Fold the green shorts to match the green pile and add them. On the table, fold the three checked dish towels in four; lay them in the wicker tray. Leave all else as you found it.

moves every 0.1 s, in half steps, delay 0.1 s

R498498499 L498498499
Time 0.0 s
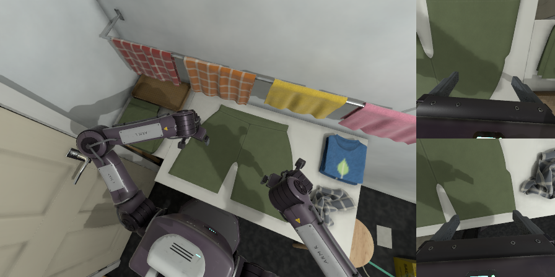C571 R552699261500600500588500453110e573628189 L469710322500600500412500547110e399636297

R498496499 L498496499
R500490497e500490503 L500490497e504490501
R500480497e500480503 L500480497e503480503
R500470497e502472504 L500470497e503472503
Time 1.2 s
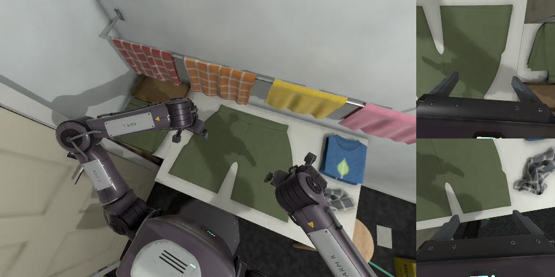C571 R552678261500600500588500453110e572610189 L469690322500600500412500547110e399618296

R498458499e499460504 L500458497e504460501
R500458497e499460504 L500458497e504460501
R500460497e500460506 L498460499e503462503
R498460499e500460506 L498460499e503460503
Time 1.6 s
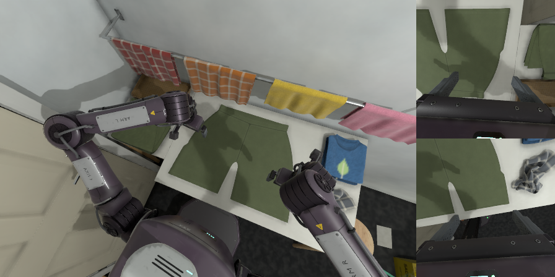C571 R552669261500600500588500453110e572601189 L469681322500600500412500547110e399609296

R498458499e499458504 L498458499e504458501
R498458499e499458504 L500458497e504460501
R500458497e499460504 L498458496e504460501
R500462497e500462506 L497462497e503462503
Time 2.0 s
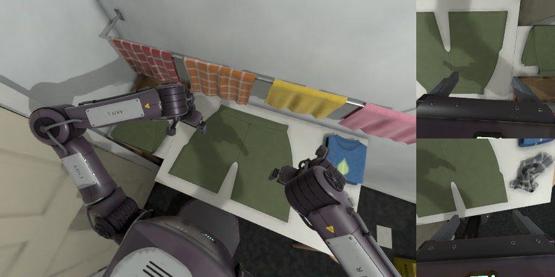C571 R552660261500600500588500453110e572592189 L469672322500600500412500547110e399600296

R497462497e500460506 L498460499e503462503
R497460497e499460504 L500460497e506460502
R500460497e499460504 L500460497e504460501
R500460497e499460504 L500460497e504460501
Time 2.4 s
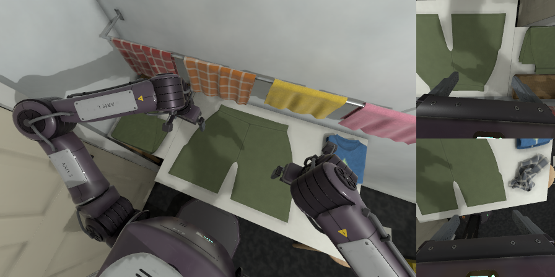C571 R551651261500600500588500453110e572583189 L469663322500600500412500547110e399591296

R498460499e500460506 L498460499e504460501
R498460499e500460506 L498460499e503460503
R500458497e499458504 L500458497e503460503
R498460496e500460503 L498460496e505462504
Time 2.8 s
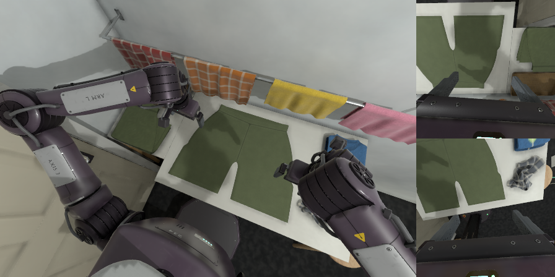C571 R552642261500600500588500453110e572574189 L469654322500600500412500547110e399582296

R497466497e503464505 L497468497e505464504
R498476499e503470505 L498476499e505470504
R500488497e500482506 L500486497e505484504
hold
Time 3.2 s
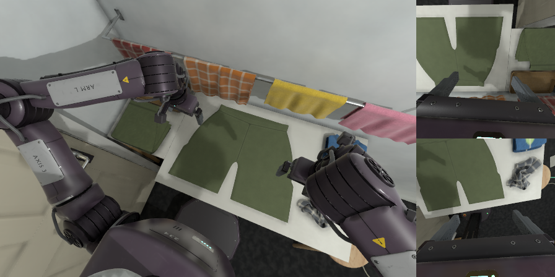C571 R551636261500600500588500453110e573566189 L469648322500600500412500547110e399574296

hold
R498496499
hold
hold
R497502500504498498500 L497526495500498500500e501498498
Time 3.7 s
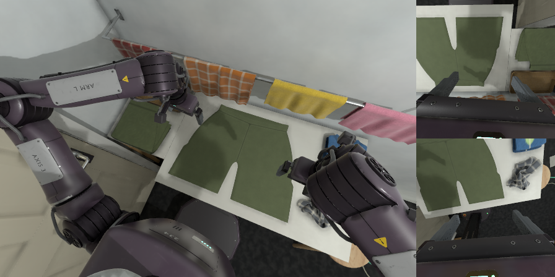C571 R552636261500600500588500453110e573566189 L469648322500600500412500547110e399574297

R493508505508496497500e501500493 L494556492500494500500e497506503
R492512509512492495500e502502491 L488578487500490500500e492524515
R491514511515490495500e508508491 L483592483500488500500e489538522
R489516512515490495500 L479596482501488498500e485550527
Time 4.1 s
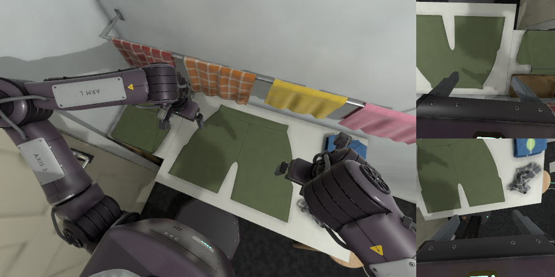C571 R551638263502600505590500456110e573566188 L468659320500600500410500543110e398576298

R491518513517492493500 L476592479501488498500
R489518512517492493500 L473584476500488500500
R489516512517490493500 L471576475500490500500
R492516512515490495500 L467566474501490498500
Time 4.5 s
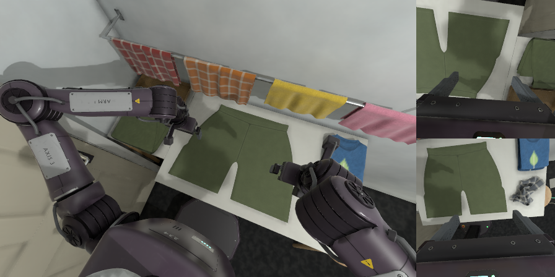C571 R549642266506598516592501461110e576569185 L463677317500600500407500536110e394586302

R492518512515492495500 L464558474501488498500
R489518512517492493500 L464548474500488500500e470548503
R488518514517490493500e514520505 L463538473500488500500e464548498
R490520515517490496500e522530508 L457530470500488500500
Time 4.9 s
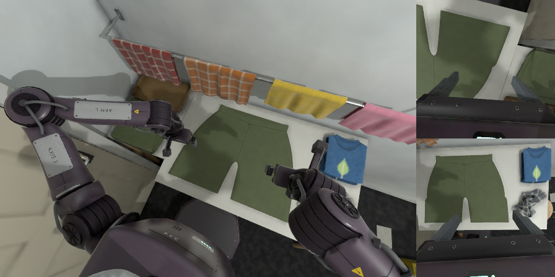C571 R547646269510595530595500469110e578571185 L455693311500600500404500527110e387596303

R491520513515490498500e523534507 L451524471500488500500
R491518513515490498500e517528504 L445522468500490500500
R491518513517492496500e514520502 L438520467500490500500e437548463
R490518515518492497500e510516501 L430518468500488500500
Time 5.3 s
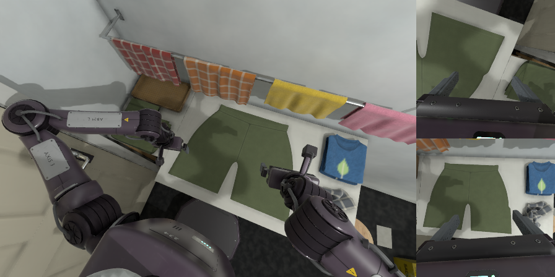C571 R545651273509591541597501477110e582578185 L445700305500600500402500518110e376603299

R488520514515490498500e511518502 L423518467500488500500
R491522513515490498500e510520504 L417516465500488500500
R492522515517492496500e512522505 L412512463500488500500e426564393
R491520516517492496500e516530509 L410508464502488501500e438548377
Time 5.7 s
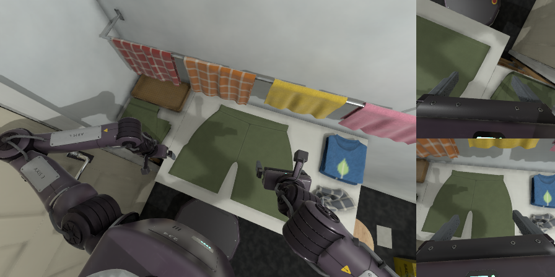C571 R543656277508584553599501483110e585582185 L428704298501600500400501509110e358617283

R492520515515492498500e519538509 L397506463500488503500e445524362
R495516509513492498500 L421502469500490503500e464504392
R496512505510494498500 L449500477500494503500e481488433
R500506503506498500500 L475500489
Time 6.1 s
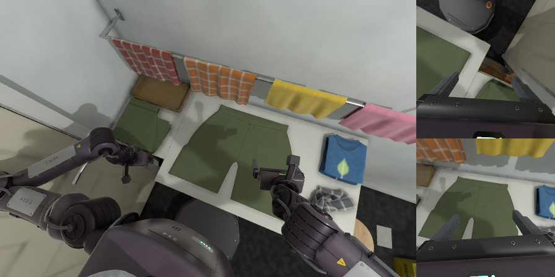C571 R541660281507578563599500490110e588588187 L409705291500600500400500501110e347623255

hold
L500498500
hold
hold
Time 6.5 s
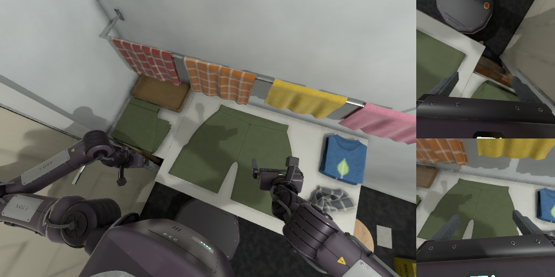C571 R541661281506576564600500491110e588589186 L405705290500600500400500500110e346622251

hold
R500498494
R500498494 L501498496
hold
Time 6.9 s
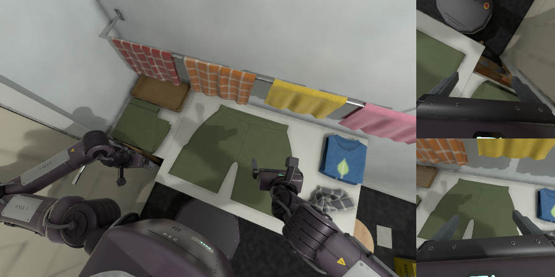C571 R541661281506576564600500491110e588589186 L405705289500600500400500500110e346622251

hold
hold
B501499506
B502497519
B503495535
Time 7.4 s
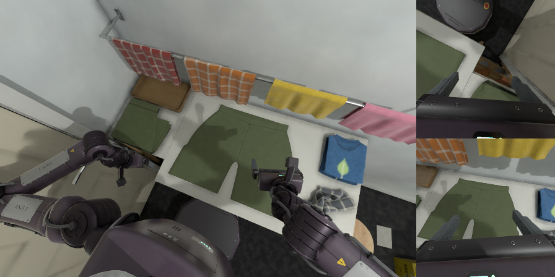C571 R540661281506576564600500491110e589589187 L405705289500600500400500499110e345622250

B504493549
B505491559
B506490565
B507490568
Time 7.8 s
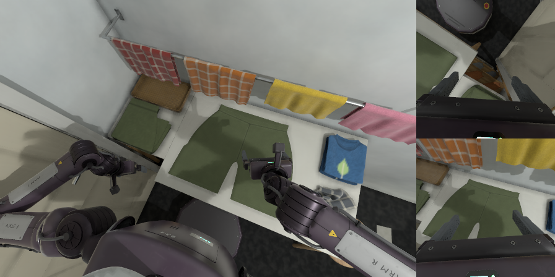C571 R531661292497576565600500505110e592589205 L396705280500600500401500485110e343622234

B507490567
B506491562
B505493553
B504494541
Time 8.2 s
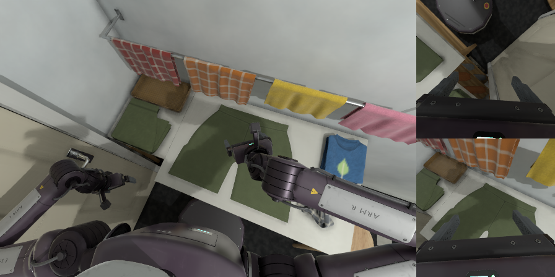C571 R516661305484576563597500525110e593589232 L386705266500600500406500465110e343622210

B502496527
B501498512
hold
hold
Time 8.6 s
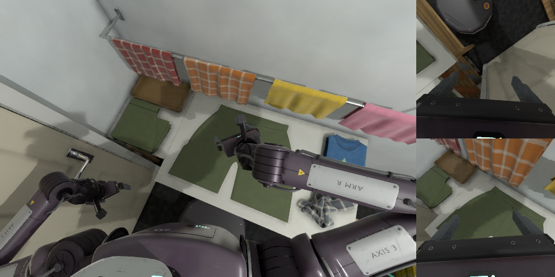C571 R508661310478576561594500534110e592589244 L382705259500600500410500457110e345622199

hold
hold
R496522502500504500497 L514504505500504500497
R491548508500510500492 L528512511500510500492e485482548
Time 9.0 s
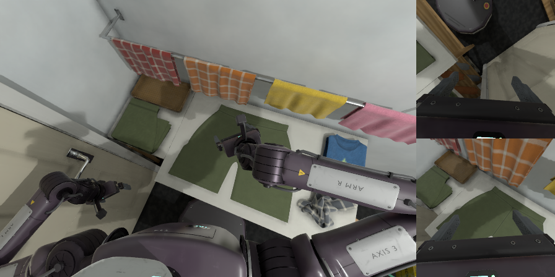C571 R508661310478576561594500534110e592589244 L382705260500600500410500457110e344622199

R486570519497514500500e464518572 L540518519500514500500e485476572
R485580527497516500493e456530581 L548522524500516500486e486488586
R486584528500518500500e456542578 L551524523500518500500
R488580529500518500495e458552569 L551522521500518500492
